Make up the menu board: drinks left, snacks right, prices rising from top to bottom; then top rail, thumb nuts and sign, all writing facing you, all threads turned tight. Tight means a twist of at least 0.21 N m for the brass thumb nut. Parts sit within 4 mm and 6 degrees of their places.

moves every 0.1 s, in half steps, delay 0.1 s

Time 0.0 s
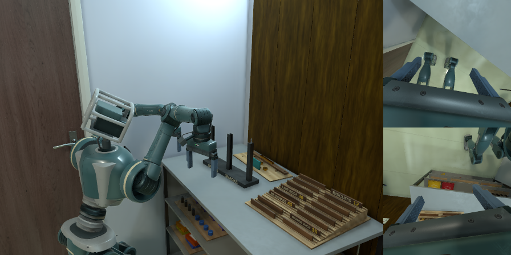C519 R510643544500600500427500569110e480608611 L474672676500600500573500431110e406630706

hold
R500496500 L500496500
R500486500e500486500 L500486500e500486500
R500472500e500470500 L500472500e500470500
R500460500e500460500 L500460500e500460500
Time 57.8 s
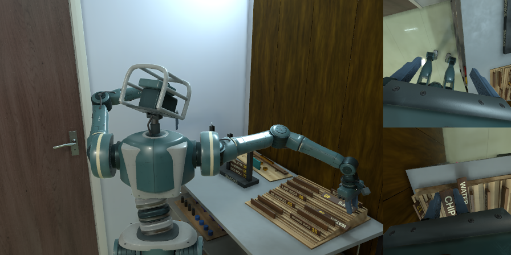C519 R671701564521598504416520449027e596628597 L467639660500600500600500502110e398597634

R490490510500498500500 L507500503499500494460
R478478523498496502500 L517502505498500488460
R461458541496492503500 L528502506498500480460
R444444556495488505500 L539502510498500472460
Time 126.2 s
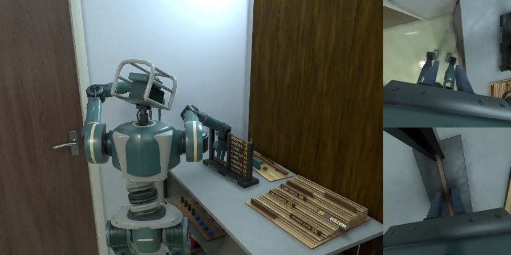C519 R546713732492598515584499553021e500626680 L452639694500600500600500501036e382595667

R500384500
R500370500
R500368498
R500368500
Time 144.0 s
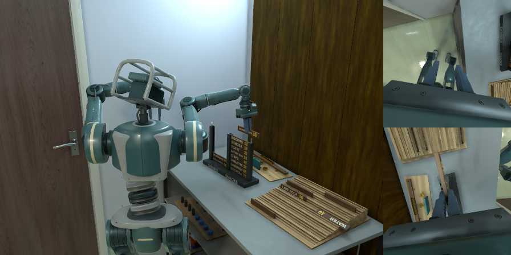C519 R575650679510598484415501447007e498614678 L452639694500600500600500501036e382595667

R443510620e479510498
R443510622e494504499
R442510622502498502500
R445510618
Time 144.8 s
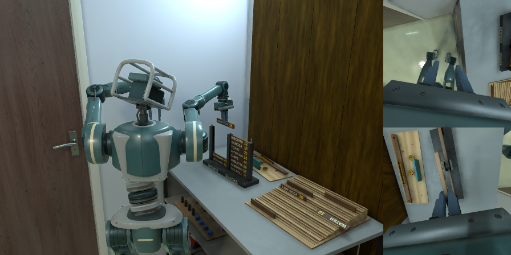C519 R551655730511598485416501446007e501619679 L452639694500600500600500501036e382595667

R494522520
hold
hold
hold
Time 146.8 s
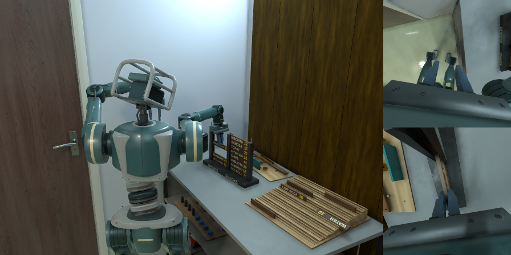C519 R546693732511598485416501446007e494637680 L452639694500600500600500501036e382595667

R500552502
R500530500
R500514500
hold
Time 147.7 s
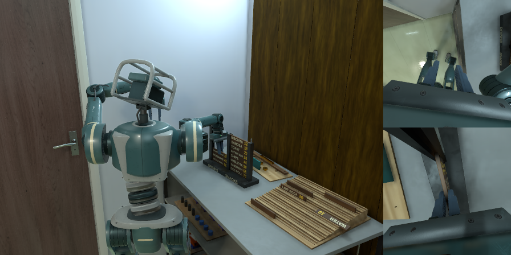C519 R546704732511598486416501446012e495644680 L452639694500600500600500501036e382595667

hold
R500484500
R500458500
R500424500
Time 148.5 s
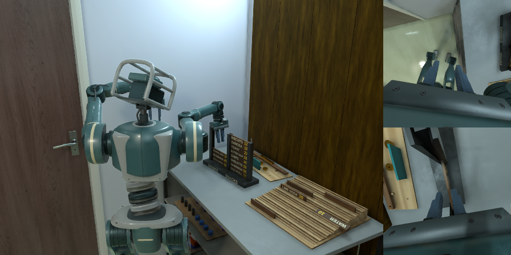C519 R546681732511598486416501446021e494633680 L452639694500600500600500501036e382595667

R516374478
R537408452
R563456418500502500500e486472493
R577490396
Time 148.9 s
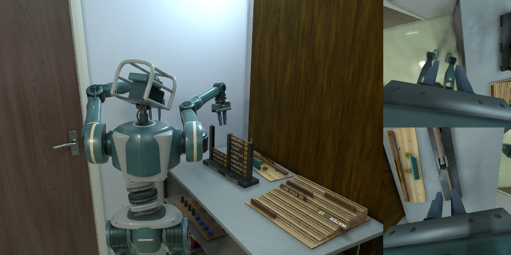C519 R552654724511598486416501446021e495619678 L452639694500600500600500501036e382595667

R581498389
R583500389
R581502389
R583502389498502500500
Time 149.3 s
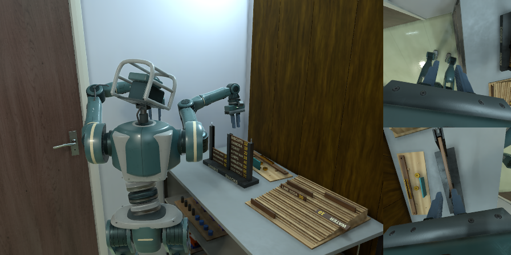C519 R567653702510598486416501446021e496618678 L452639694500600500600500501036e382595667

R585500388
R583500389
R581500389e562480495
R580502392
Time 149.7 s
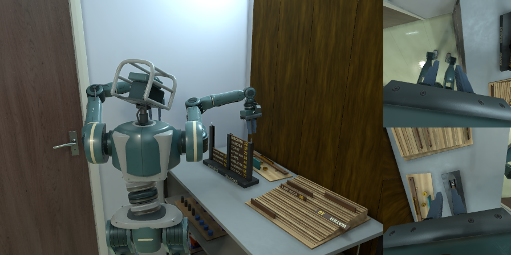C519 R588654674509598485415500447021e510614678 L452639694500600500600500501036e382595667

R582508393500502498500
R583528399
R578556414
R571582430
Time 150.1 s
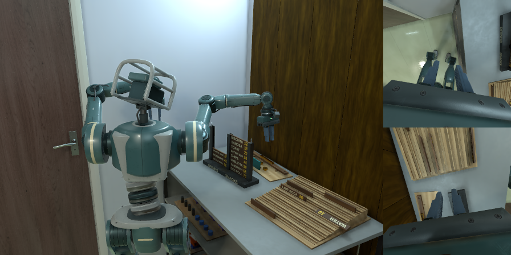C519 R603657654509598485415500448021e525612676 L452639694500600500600500501036e382595667

R566602442
R561612451
R560614455500502500500
R557612458
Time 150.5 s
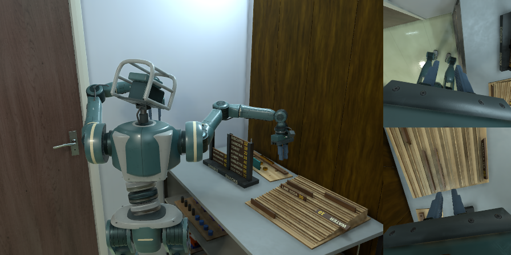C519 R619681638509598484415499448021e546624671 L452639694500600500600500501036e382595667

R550610463
R536598474
R516574490
R504546501
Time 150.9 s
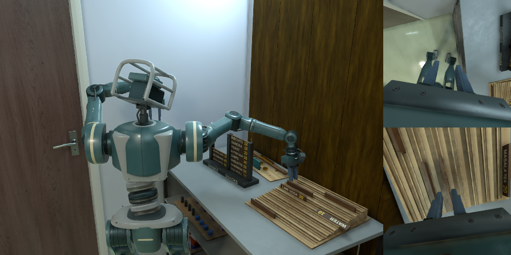C519 R629703631508598484414499448021e555634665 L452639694500600500600500501036e382595667

R500520502
hold
hold
hold
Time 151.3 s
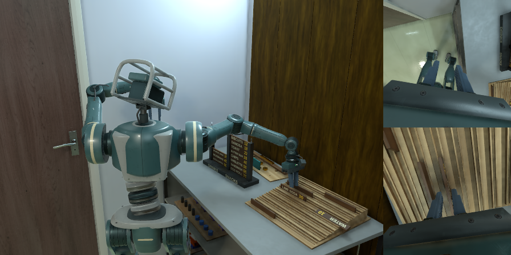C519 R629707631509598485414500448021e556635665 L452639694500600500600500501036e382595667

hold
R500520502500504500500
R500538502
R502542500500504500500
R500534500500502500479
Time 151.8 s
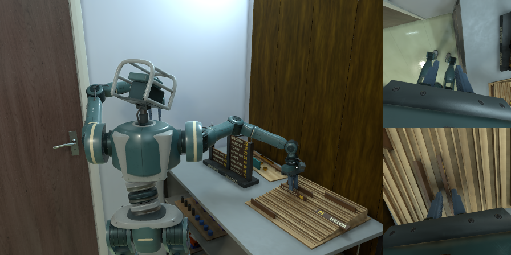C519 R629714631508598484413500450021e556639664 L452639694500600500600500501036e382595667

R500520500
hold
hold
R502496502
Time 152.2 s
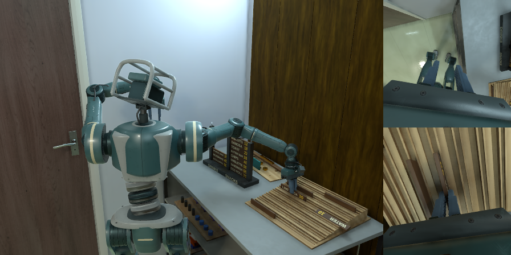C519 R629716631508598484413499450007e557640664 L452639694500600500600500501036e382595667

R502478502
R502452502
R499426504
R493410506
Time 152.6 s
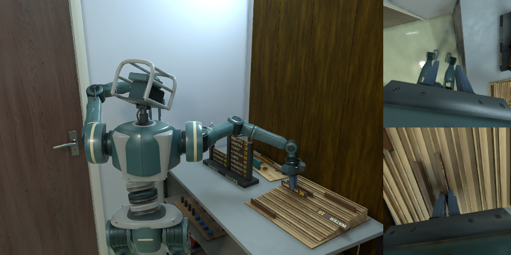C519 R629709631509598484413500450007e556637665 L452639694500600500600500501036e382595667

R477396515
R461388528
R453390538500498500500
R449390541
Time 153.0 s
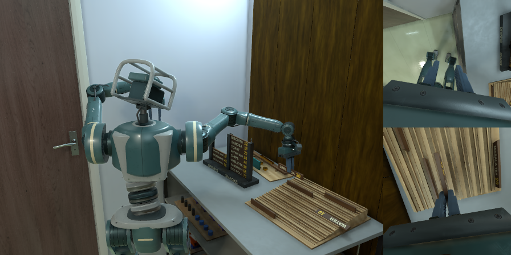C519 R623686636509598484413500450007e549626669 L452639694500600500600500501036e382595667

R447390542
R447394542
R446396544498498500500
R441404553
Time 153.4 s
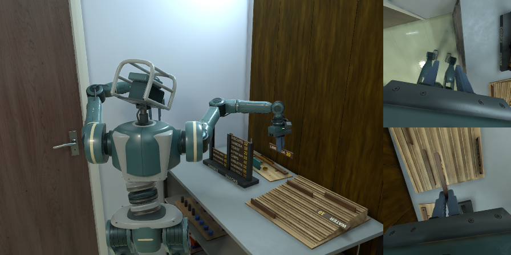C519 R611662645509598485414500450007e535615674 L452639694500600500600500501036e382595667

R435434573
R431466592500498502500
R427490603
R428506605
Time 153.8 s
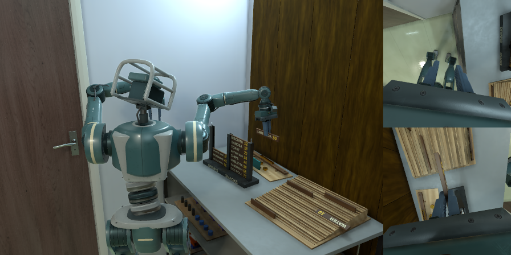C519 R597649663510598484414500449007e520611677 L452639694500600500600500501036e382595667

R428512607
R428510607500498500500e442512504
R430510604
R428508607
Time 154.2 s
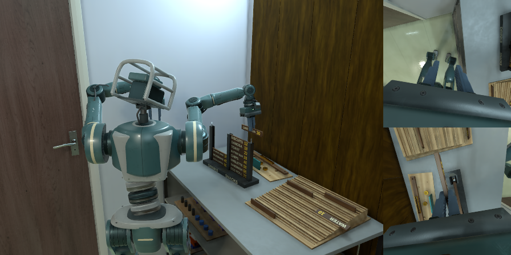C519 R581651686510598484415500448007e506615679 L452639694500600500600500501036e382595667

R430508606
R428510607502498502500
R428510607
R428508607502498500500
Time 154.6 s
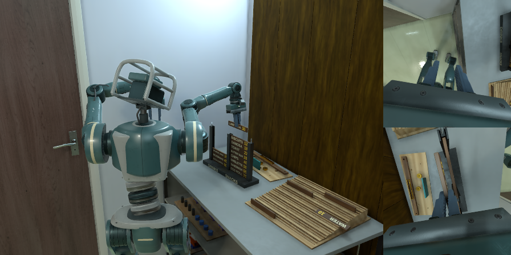C519 R563653713510598485415501447007e498619679 L452639694500600500600500501036e382595667

R433510600
R443512589
R462520561
R480528533
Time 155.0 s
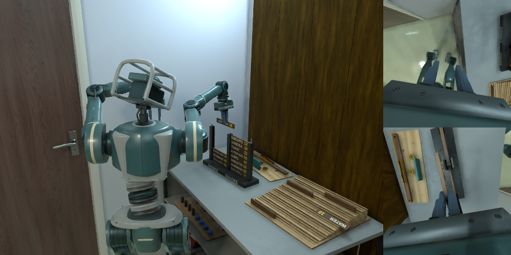C519 R551655731511598485416501447007e502619679 L452639694500600500600500501036e382595667

R495522513
hold
hold
R500498500500498500500
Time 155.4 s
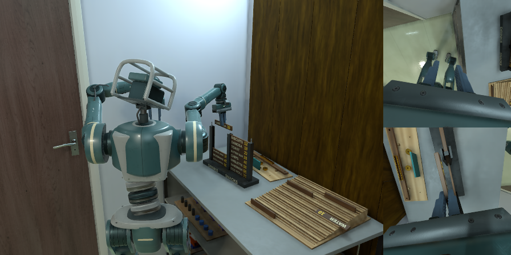C519 R550659734511598486415501447007e504621680 L452639694500600500600500501036e382595667

hold
hold
R493500497505500503500
R484502493509500506500
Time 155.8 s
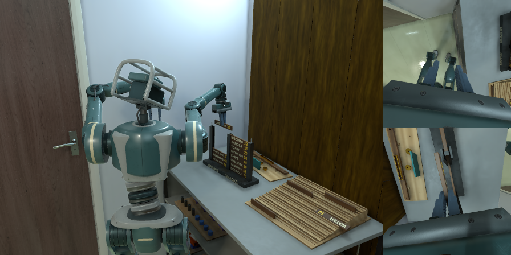C519 R550659734511598486416501446007e504621680 L452639694500600500600500501036e382595667

R482502491509500506500
R484502491507500505500
R491512494505500503500
R497520496
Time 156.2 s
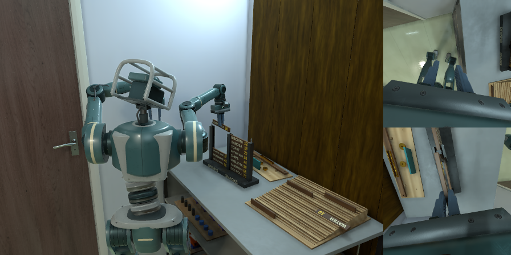C519 R546660732506600493416502446007e495621679 L452639694500600500600500501036e382595667

R502516498498500500500
R503508495495500497500
R503510495491500494500
R502518498488500492500
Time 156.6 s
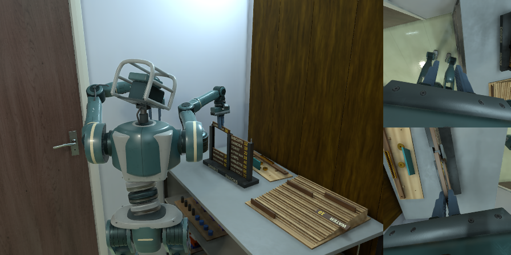C519 R546663731508599489416501446007e495623679 L452639694500600500600500501036e382595667

R502534500491500494500
R502548500
R500566500
R500578500
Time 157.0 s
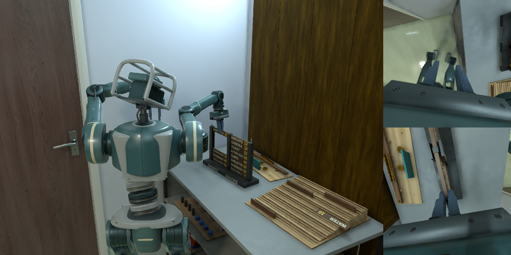C519 R546671732511598486416501446007e495627680 L452639694500600500600500501036e382595667

R500584500
R500584500
R500572500
R500558500
